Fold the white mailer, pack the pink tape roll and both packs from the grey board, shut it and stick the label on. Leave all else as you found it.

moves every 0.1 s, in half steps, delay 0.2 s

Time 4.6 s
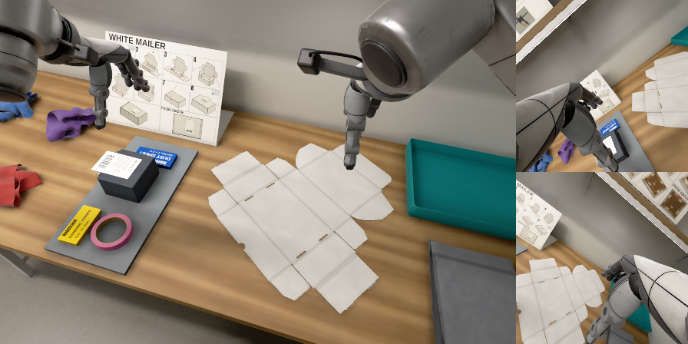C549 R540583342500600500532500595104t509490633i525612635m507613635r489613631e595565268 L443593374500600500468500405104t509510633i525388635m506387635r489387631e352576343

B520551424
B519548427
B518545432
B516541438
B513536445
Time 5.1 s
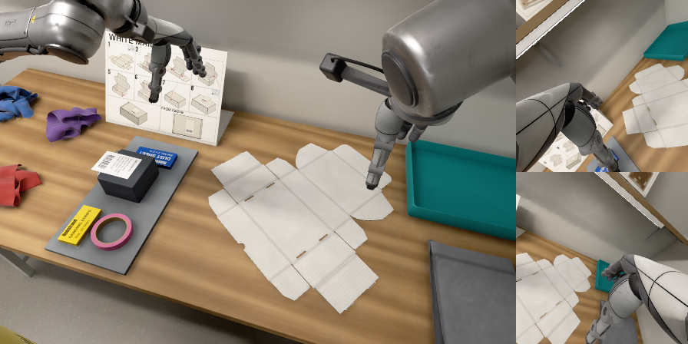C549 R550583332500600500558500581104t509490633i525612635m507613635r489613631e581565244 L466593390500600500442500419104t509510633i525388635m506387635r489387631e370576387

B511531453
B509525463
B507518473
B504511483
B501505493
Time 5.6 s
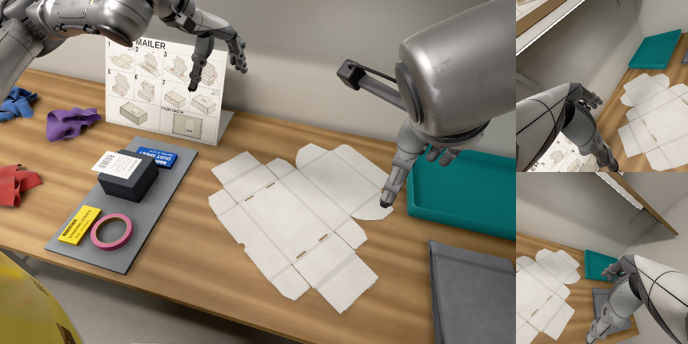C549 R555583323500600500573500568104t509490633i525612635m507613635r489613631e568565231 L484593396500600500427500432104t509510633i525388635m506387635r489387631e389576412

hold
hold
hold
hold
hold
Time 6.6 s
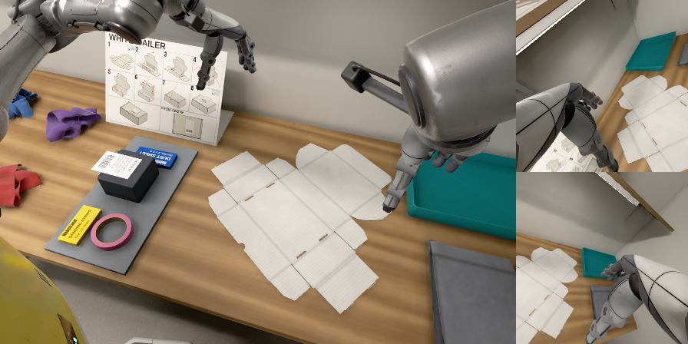C549 R556583322500600500575500566104t509490633i525612635m507613635r489613631e566565229 L487593397500600500425500434104t509510633i524388635m506392635r489389632e393576416

Lm502519463r502524453
Li499500500r501504477
Lm500501495r501500491
Lr500500495
hold
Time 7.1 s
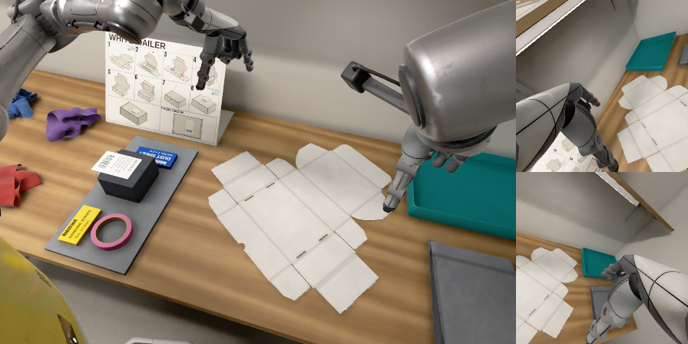C549 R556583321500600500575500566104t509490633i525612635m507613635r489613631e566565229 L487593397500600500425500434074t509510633i517388634m507453582r489457576e393576416

Ri498500500m499491500r500498500
Ri496500500m498468493r499474500
Ri493500500m499444471r499442481
Ri494500499m501451453r500439454
Rm503472456r501464447
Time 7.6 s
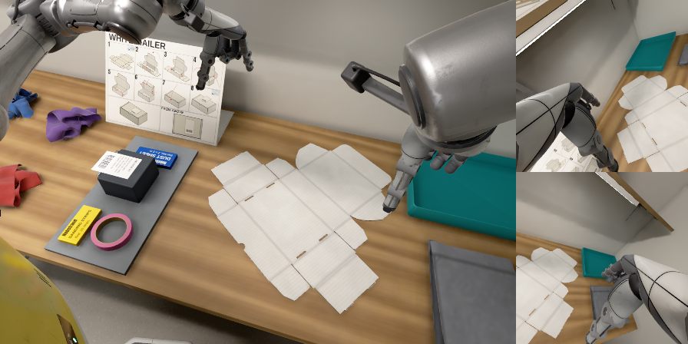C549 R556583321500600500575500566099t509490633i523612635m505598634r488604632e566565229 L487593397500600500425500434074t509510633i517388634m507453580r489457571e393576416

Rm502492476r501489466
Rm500498491r501498488
Rr501500493
hold
R494500499501500503500
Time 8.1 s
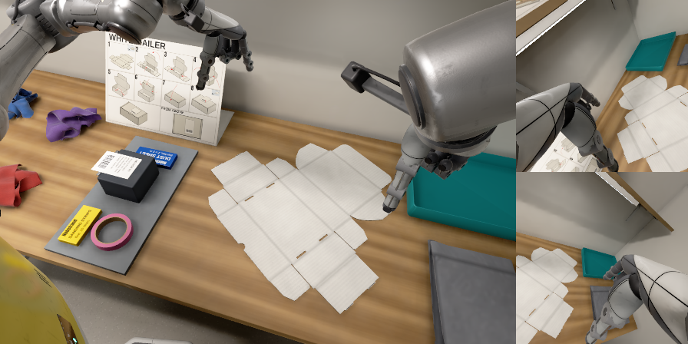C549 R556583321500600500575500566072t509490633i517608636m507547581r489543576e566565229 L487593397500600500425500434074t509510633i517388634m507453580r489457571e393576416

R485506503504500509500
R473514510506498517500e502512501
R461522517508498526500e502510497
R447524520511500536500e502514497
R434524522514502547500e502524501
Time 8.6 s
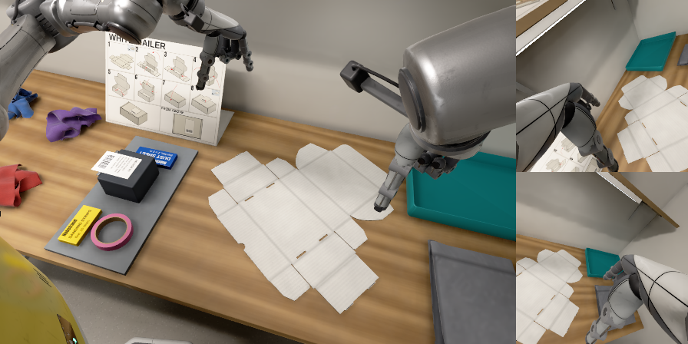C549 R553585323493600502575504567071t509490633i517608636m506547580r489544571e566567230 L487593397500600500425500434074t509510633i517388634m507453580r489457571e393576416

R424522524515506559500e502526497
R415514528515510571500e503532495
R412502528513516581500e503538495
R414486529511522594500e501542494
R427470532507530605500e501544489
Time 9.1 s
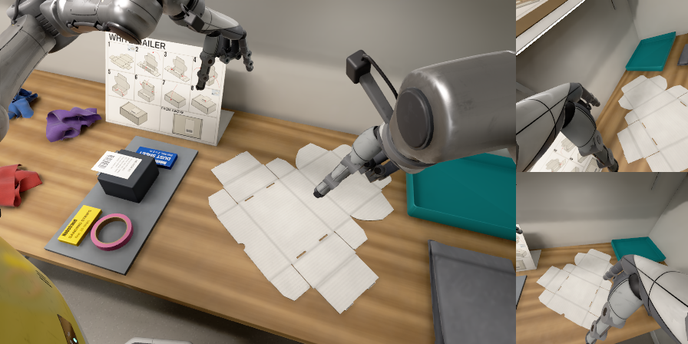C549 R533591330449585515569531565071t509490633i517608636m506547580r489544571e567571229 L487593397500600500425500434074t509510633i517388634m507453580r489457571e393576416

R449456538500540613500e500544491
R480446546492548622500e499548490
R519448552486554630500e497552485
R561460558478560635500e496556484
R603482561470564642500e495556485
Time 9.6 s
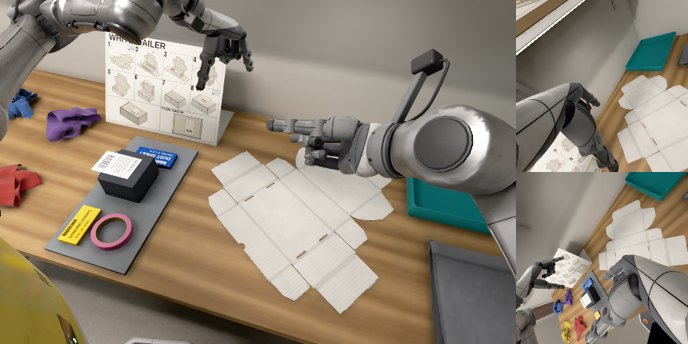C549 R515579342410508543530582548071t509490633i517608636m506547580r489544571e567581226 L487593397500600500425500434074t509510633i517388634m507453580r489457571e393576416

R638512560466566644500e494554487
R658546553463568642500e492556493
R662572544463566642500e492552498
R652588536466564640500
R631598529468560634500
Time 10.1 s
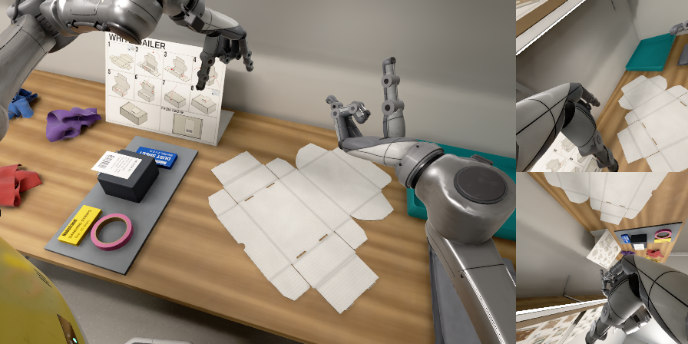C549 R548575361489452587439572532072t509490633i517608636m506547580r489544571e566594223 L487593397500600500425500434074t509510633i517388634m507453580r489457571e393576416

R602598523472554627500
R568594522475546621500e492542539
R536590521476540615500e489544547
R508588518475534605500e488540549
R489590512471528596500e488536546
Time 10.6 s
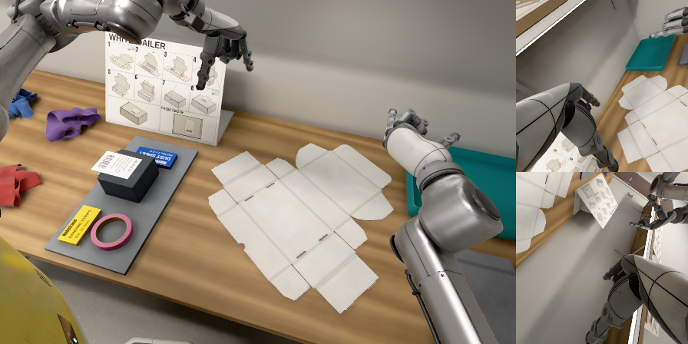C549 R583603369560518578423488562072t509490633i517608636m506547580r489544571e564605228 L487593397500600500425500434074t509510633i517388634m507453580r489457571e393576416

R480592503468524585500e487532543
R480594491466518572500e487528534
R485594478464514560500e489524528
R488592468462512550500e490520522
R490586462466508540500e491516516
